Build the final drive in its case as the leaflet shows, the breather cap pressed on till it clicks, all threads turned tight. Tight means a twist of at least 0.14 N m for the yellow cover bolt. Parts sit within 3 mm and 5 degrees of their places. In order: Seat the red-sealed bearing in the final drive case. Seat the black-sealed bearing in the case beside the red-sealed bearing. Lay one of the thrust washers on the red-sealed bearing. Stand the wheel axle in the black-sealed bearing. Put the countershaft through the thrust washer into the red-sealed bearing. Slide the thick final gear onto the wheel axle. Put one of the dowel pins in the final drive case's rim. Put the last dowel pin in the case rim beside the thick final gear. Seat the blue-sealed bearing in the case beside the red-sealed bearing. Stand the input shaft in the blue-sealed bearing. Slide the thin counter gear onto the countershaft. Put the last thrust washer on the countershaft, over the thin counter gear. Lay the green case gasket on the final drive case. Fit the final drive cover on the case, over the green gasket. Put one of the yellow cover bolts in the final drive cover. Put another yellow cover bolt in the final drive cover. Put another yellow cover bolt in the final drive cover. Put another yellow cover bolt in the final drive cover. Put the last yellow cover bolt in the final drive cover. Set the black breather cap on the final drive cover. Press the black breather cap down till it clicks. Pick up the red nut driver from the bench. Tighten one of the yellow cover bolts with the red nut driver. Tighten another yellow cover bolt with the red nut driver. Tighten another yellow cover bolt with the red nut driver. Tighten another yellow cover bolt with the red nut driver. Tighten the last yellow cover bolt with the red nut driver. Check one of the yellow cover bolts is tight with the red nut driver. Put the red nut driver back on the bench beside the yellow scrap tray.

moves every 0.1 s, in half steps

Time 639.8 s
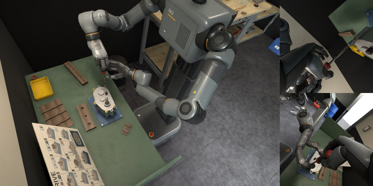C555 R470668406500600500547500412023t517527623i525566625m506566624r487542557e494661494 L473685407404500473527486405051t516488623i527420624m506419624r484419621e569645329

R504502500
R506504502
R506504502500502500500
R502504502500512500500
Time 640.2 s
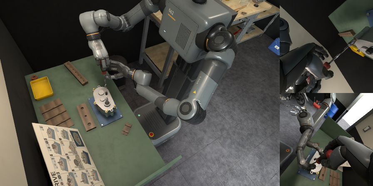C555 R471668407500600500546500411023t517527623i525566625m506566624r487542557e495661494 L473685407404500473527486405051t516488623i527420624m506419624r484419621e569645329

R500504500500522500500
R500504500500528500500
R500504500500530500500
R500502500502528500500
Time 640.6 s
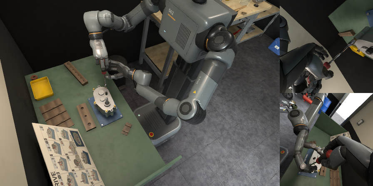C555 R471668407500600500529500404023t517527623i525566625m506566624r487542557e498663497 L473685407404500473527486405051t516488623i527420624m506419624r484419621e568645329

R500502500500528498500
R500502500500528500500
R500500500500528500500t501513497i499492498m500492498r500501499
R502498498500528500500e518512499
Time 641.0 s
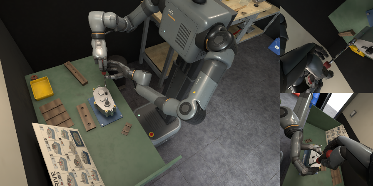C555 R470669407501600500508500400021t517528623i525566625m506566624r487542557e501665498 L473685407404500473527486405051t516488623i527420624m506419624r484419621e568645329

R502498500500530500500
R502500500500528502500
R500500500500526502500t501514496i499493498m500493498 L500500500
R500500500500516500500
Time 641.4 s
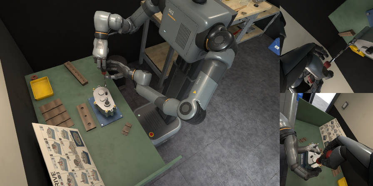C555 R471669406500600500489500401018t517529623i525564624m506564624r486543556e505667499 L473685407404500473527486405051t516488623i527420624m506419624r484419621e568645329

hold
hold
Rt502518494i499491497m500490496r500500501
R500500500500502500500t503526490i499489496m500484493
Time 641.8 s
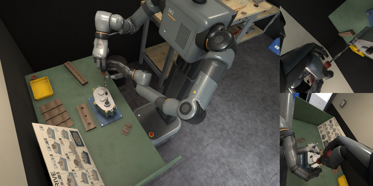C555 R471669406500600500484500401015t517531623i525561623m506566625r486543556e505667499 L473685407404500473527486405051t516488623i527420624m506419624r484419621e568645329

R500500500500514500500t503527490m500483493
R500500500500526500500t503527489i499489496m500483492
R502500500502532500500i499488496m500483493
R502500500502530500500t504524490i499490496
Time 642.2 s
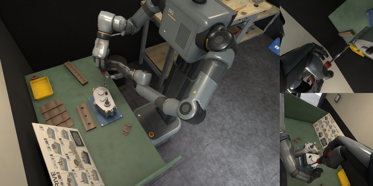C555 R471669406500600500468500405014t516533623i525560623m506566625r486543557e507668498 L473685407404500473527486405051t516488623i527420624m506419624r484419621e568645329

R500500500500518500500t503523491i499490497m500484493
R500500500t503521492i499491497m500485494
Rt502520493i499492498
Rt502519494i499493498m500486495
Rt502514495i500495498m500489496
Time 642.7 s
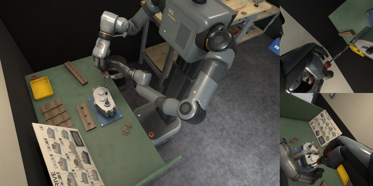C555 R471669406500600500461500408017t516531623i525560624m506567626r486543557e508669498 L473685407404500473527486405051t516488623i527420624m506419624r484419621e568645329

Rt501506498i500498499m500496498
R500502500t500501500i500501500m500500499
Rt500501500i500501500m500501500
Rt500500499i500502500m500501500
Rt501500499i500502500m500501500
Rt501495499i501506500m500504499r500499501
Rt501493501i501510501m500505499r500499505
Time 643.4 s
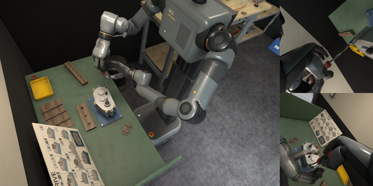C555 R471669406500600500461500408024t517527623i525564624m506571626r486543557e508669498 L473685407404500473527486405051t516488623i527420624m506419624r484419621e568645329

Ri501509501m500504499r500498506
Ri500505501m500499500r500498507
Rt500499500i500501500m500497500r500499505
hold
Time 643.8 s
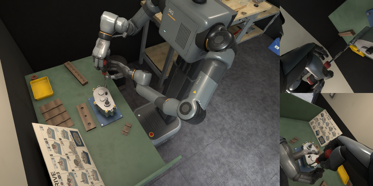C555 R471669406500600500461500408035t517521624i526572625m506573625r487540565e508669498 L473685407404500473527486405051t516488623i527420624m506419624r484419621e568645329

Rr500500502
hold
hold
R500502500500490500500
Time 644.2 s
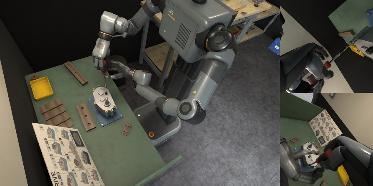C555 R471669406500600500461500408034t517521624i526572625m506572625r487540566e508669498 L473685407404500473527486405051t516488623i527420624m506419624r484419621e568645329

R500504500500482500500
R500504502500478500500
R500502502500478500500
R500502500500486500500
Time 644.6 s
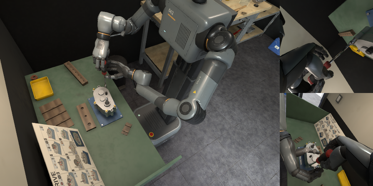C555 R471670406500600500476500403034t517521624i526572625m506572625r487540567e506668499 L473685407404500473527486405051t516488623i527420624m506419624r484419621e568645329

hold
hold
Rt500502500i500498500m500496500
Rt500508500i499492500m500491500
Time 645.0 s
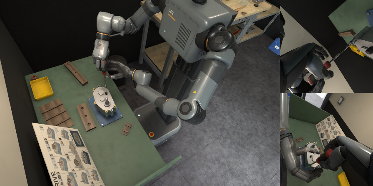C555 R471670406500600500478500403034t517521624i526572625m506571625r487540567e506668499 L473685407404500473527486405051t516488623i527420624m506419624r484419621e568645329

Rt500512500i499488500m500488500
Rt500511500m500494500
Rt501506498i500498499m500497498
Rt502521493i499492497m500491495r500500498
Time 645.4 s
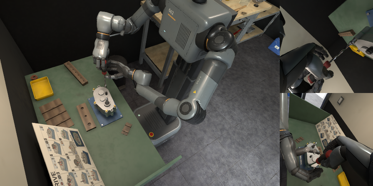C555 R471670406500600500477500403025t517525624i525567625m506565625r487540567e506668499 L473685407404500473527486405051t516488623i527420624m506419624r484419621e568645329

Rt504533486i499485494m500485492r500500497
Rt504535486i499483494m500483492
Rt504534486i499482494r500500497
Rr500500497
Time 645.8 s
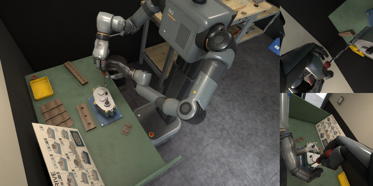C555 R471670406500600500477500403022t517527623i525566625m506565625r487540563e506668499 L473685407404500473527486405051t516488623i527420624m506419624r484419621e568645329

Rm500483492
R500498500500502500500r500500497
R500498500500510500500
R500498500500516500500
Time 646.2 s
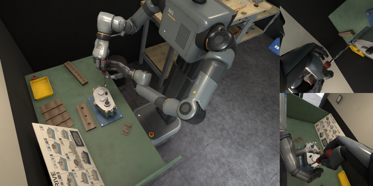C555 R470670406500600500473500404022t517527623i525566625m506565625r487540560e507668499 L473685407404500473527486405051t516488623i527420624m506419624r484419621e568645329

R502498500500512500500r500501498
hold
hold
Rr500501498
R500498500500502500500
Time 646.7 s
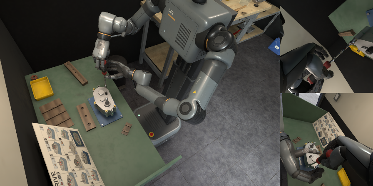C555 R471670406500600500469500405022t516527623i525566625m506565625r487541558e507668499 L473685407404500473527486405051t516488623i527420624m506419624r484419621e568645329

R500498500500510500500
R500498500500518500500
hold
R500498500500504500500
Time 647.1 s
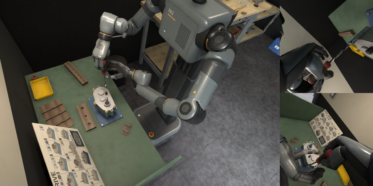C555 R471670406500600500461500408022t516527623i525566625m506565625r487542556e508669499 L473685407404500473527486405051t516488623i527420624m506419624r484419621e568645329

hold
hold
hold
R502500500502510500500
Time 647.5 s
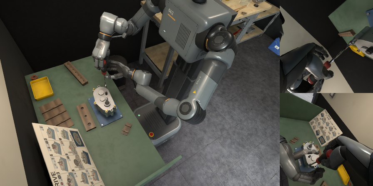C555 R470670406501600500460500408022t516527623i525566625m506565625r487542556e508669499 L473685407404500473527486405051t516488623i527420624m506419624r484419621e568645329

R502498500500518500500
R502498500500514500500
hold
Rt506534485i499482493r500501500
hold
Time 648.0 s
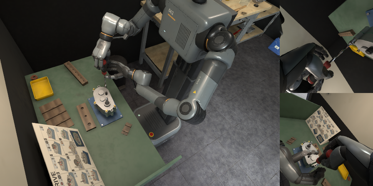C555 R471670406501600500453500412022t516527623i525566625m506565625r486542556e509669498 L473685407404500473527486405051t516488623i527420624m506419624r484419621e568645329

R500498500500502500500
R500498500500510500500
R500498500500518500500
hold
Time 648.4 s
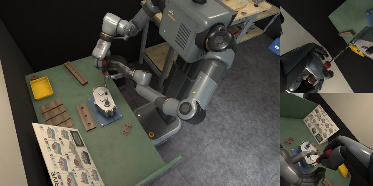C555 R470670406501600500447500415022t517527623i525566624m506565625r486543556e509670497 L473685407404500473527486405051t516488623i527420624m506419624r484419621e568645329

hold
R502498500500502500500
hold
hold
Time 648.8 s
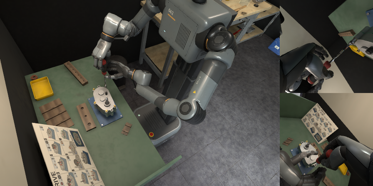C555 R471670406501600500445500416022t517527623i525567624m506565625r486543556e510670497 L473685407404500473527486405051t516488623i527420624m506419624r484419621e568645329

hold
R500498500500508500500
R500498500500516500500
R500498500500518500500
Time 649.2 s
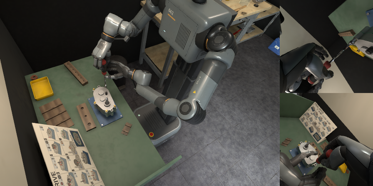C555 R471670406501600500441500420022t517527623i525567624m506565625r486543556e510670496 L473685407404500473527486405051t516488623i527420624m506419624r484419621e568645329

R500498500500516500500
R500498500500510500500
hold
R502498500500502500500
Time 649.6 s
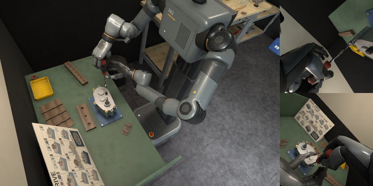C555 R470670406500600500435500424022t517527623i525566624m506565625r486543556e510671496 L473685407404500473527486405051t516488623i527420624m506419624r484419621e568645329

hold
hold
R500498500500508500500
R500498500500516500500
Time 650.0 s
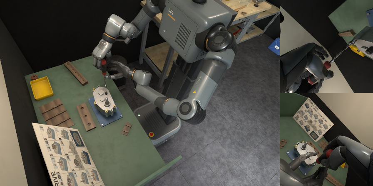C555 R470670406501600500432500427022t517527623i525566624m506565625r486543556e511671495 L473685407404500473527486405051t516488623i527420624m506419624r484419621e568645329

R500498500500518500500
R500498500500518500500
R500498500500512500500
hold
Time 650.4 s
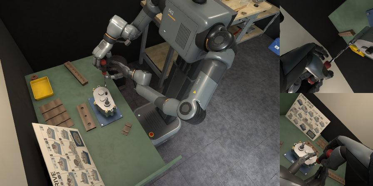C555 R470670406501600500425500434022t517527623i525566624m506565625r486543556e511672493 L473685407404500472527486405051t516488623i527420624m506419624r484419621e568645329

hold
R502498500500508500500
R502498500500516500500
R502498500500518500500
